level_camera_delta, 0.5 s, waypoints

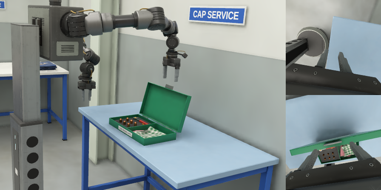R 180 353 1963, 0 100 0, 54 0 -84, 98. L -348 573 2220, 0 100 0, 90 0 43, 32. Base. Camera 659, 1 23 97, 100 -5 0

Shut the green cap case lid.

R501538503500501500490 L500500499 B500500500
